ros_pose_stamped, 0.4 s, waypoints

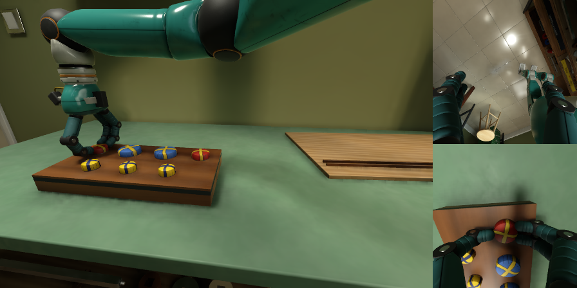R 632 -93 38, 1 0 -100, 66 -75 1, 30, tips 0 -24 128, 12 23 130, -12 23 130. L 270 425 312, 0 1 -100, 12 -99 -1, 126, tips 0 75 145, 12 -74 147, -12 -74 147. Base. Head -40 21. Camera 169 -60 199, 72 -60 -36, -64 -77 0
right_pose: {position: {x: 0.6325, y: -0.0927, z: 0.0382}, orientation: {x: 0.935, y: 0.355, z: 0.003, w: 0.002}}
right_gripper: {position: 0.0297}
right_thumb: {thumb_x: 0.0000, thumb_y: -0.0238, thumb_z: 0.1284}
right_index: {index_x: 0.0115, index_y: 0.0228, index_z: 0.1298}
right_middle: {middle_x: -0.0115, middle_y: 0.0232, middle_z: 0.1300}
left_pose: {position: {x: 0.2702, y: 0.4249, z: 0.3119}, orientation: {x: -0.998, y: -0.059, z: 0.002, w: 0.004}}
left_gripper: {position: 0.1261}
left_thumb: {thumb_x: 0.0000, thumb_y: 0.0751, thumb_z: 0.1454}
left_index: {index_x: 0.0115, index_y: -0.0741, index_z: 0.1465}
left_middle: {middle_x: -0.0115, middle_y: -0.0741, middle_z: 0.1465}
base: {forward: 0.0000, left: 0.0000, turn_left: 0.000}
head: {pan: -0.698, tilt: 0.368}

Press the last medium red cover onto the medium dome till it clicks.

right_pose: {position: {x: 0.6318, y: -0.0936, z: 0.0393}, orientation: {x: 0.933, y: 0.360, z: -0.001, w: 0.007}}
right_gripper: {position: 0.0327}
right_thumb: {thumb_x: 0.0000, thumb_y: -0.0259, thumb_z: 0.1284}
right_index: {index_x: 0.0115, index_y: 0.0248, index_z: 0.1299}
right_middle: {middle_x: -0.0115, middle_y: 0.0252, middle_z: 0.1301}
left_pose: {position: {x: 0.2717, y: 0.4252, z: 0.3117}, orientation: {x: -0.998, y: -0.059, z: 0.002, w: 0.004}}
base: {forward: -0.0005, left: -0.0004, turn_left: 0.000}
